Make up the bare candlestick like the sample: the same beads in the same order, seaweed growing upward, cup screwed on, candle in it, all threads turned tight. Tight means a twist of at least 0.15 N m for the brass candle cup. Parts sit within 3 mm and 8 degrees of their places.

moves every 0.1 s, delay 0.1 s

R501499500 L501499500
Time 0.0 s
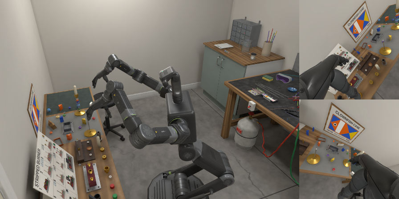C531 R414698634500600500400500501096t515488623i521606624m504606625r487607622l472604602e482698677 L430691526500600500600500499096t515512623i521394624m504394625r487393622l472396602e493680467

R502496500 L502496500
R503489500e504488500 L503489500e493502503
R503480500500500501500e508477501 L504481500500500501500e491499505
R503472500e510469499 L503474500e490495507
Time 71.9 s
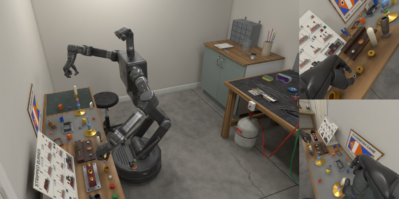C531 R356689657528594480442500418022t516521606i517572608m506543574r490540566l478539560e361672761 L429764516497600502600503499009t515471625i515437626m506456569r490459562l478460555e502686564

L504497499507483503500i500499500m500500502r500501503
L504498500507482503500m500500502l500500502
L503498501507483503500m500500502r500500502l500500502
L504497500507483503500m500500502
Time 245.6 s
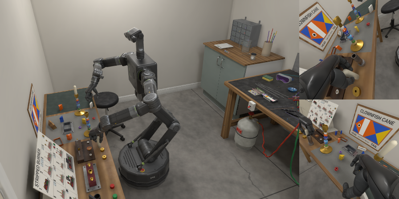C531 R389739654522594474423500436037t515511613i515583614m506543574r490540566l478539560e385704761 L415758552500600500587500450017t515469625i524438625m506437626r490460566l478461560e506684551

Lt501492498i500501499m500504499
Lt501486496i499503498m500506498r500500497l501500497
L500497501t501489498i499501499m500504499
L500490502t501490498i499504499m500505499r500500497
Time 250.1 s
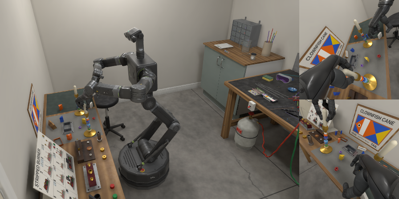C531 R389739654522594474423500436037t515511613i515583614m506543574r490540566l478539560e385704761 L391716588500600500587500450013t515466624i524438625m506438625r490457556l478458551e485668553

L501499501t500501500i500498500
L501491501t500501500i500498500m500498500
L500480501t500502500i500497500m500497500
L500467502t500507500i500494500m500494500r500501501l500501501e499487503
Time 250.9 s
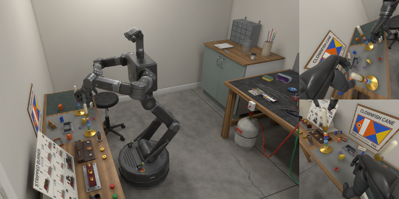C531 R389739654522594474423500436037t515511613i515583614m506543574r490540566l478539560e385704761 L392703589500600500587500450038t515479624i524426625m506427625r490458559l478460553e486664554

L544484518r500501504l501500502
L549490520r500500502l501500502e536505497
L546492520r500500502
L536494517l500500502
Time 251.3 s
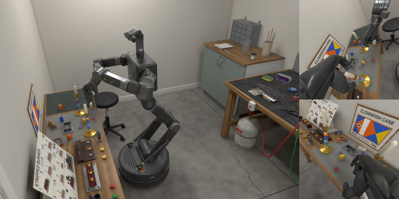C531 R389739654522594474423500436037t515511613i515583614m506543574r490540566l478539560e385704761 L407696594500600499587500450044t515483624i524424625m506424625r490460565l479461557e497665553

L525496513t500499500
L513498507l500500502
hold
L500499502
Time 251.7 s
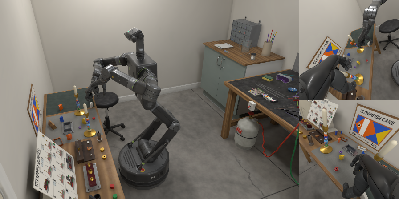C531 R389739654522594474423500436037t515511613i515583614m506543574r490540566l478539560e385704761 L418694599500600499587500451044t515483624i524424625m506424625r490460566l478461559e505667552

hold
hold
hold
hold
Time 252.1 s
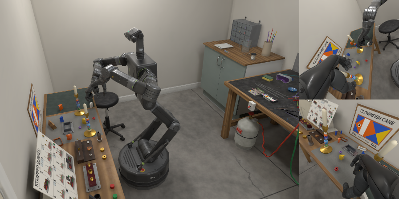C531 R389739654522594474423500436037t515511613i515583614m506543574r490540566l478539560e385704761 L418694599500600500587500450044t515482624i524424625m506424625r490460566l478461560e505667552

hold
hold
hold
hold
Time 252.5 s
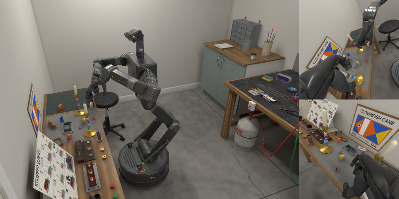C531 R389739654522594474423500436037t515511613i515583614m506543574r490540566l478539560e385704761 L418694599500600500587500450044t515482624i524424625m506424625r490460566l478461560e504667552

hold
hold
hold
hold
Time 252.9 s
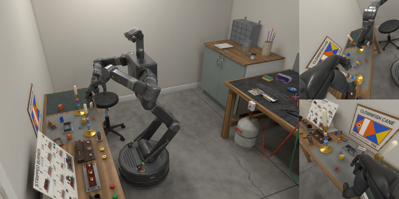C531 R389739654522594474423500436037t515511613i515583614m506543574r490540566l478539560e385704761 L418694599500600500587500450044t515482624i524424625m506424625r490460566l478461560e504667552

done
